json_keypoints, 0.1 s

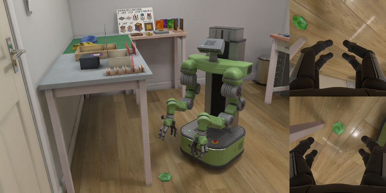R 438 -100 341, 21 0 -98, -98 0 -21, 112, tips 18 -64 146, 18 64 147, -18 64 147, -18 -64 147. L 470 214 339, 21 0 -98, 0 100 0, 23, tips 18 19 147, 18 -20 147, -18 -19 147, -18 20 147. Base. Camera 1621 1094 1357, -59 -72 -38, -76 65 -6
{"right": {"points": [412.8, -99.3, 457.9, 502.5, -99.8, 354.4, 373.4, -99.4, 326.8], "thumb": [18.4, -63.9, 146.4], "index": [18.4, 64.1, 146.7], "middle": [-18.4, 64.1, 146.7], "ring": [-18.4, -63.8, 146.8]}, "left": {"points": [445.3, 214.3, 456.0, 470.0, 235.9, 338.6, 469.8, 193.0, 338.6], "thumb": [18.4, 19.4, 146.8], "index": [18.4, -19.6, 146.8], "middle": [-18.4, -19.4, 146.8], "ring": [-18.4, 19.6, 147.0]}, "base": [0.0, 0.0, 0.000]}

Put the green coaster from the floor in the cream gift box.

{"right": {"points": [413.7, -99.3, 455.6, 501.6, -99.8, 351.7, 376.0, -99.4, 324.9], "thumb": [18.4, -60.4, 146.9], "index": [18.4, 61.1, 147.3], "middle": [-18.4, 61.1, 147.3], "ring": [-18.4, -60.8, 147.3]}, "left": {"points": [444.7, 214.1, 454.5, 469.8, 236.3, 336.8, 469.7, 188.9, 337.4], "thumb": [18.4, 22.4, 146.8], "index": [18.4, -21.5, 146.8], "middle": [-18.4, -22.4, 146.8], "ring": [-18.4, 21.6, 147.0]}}
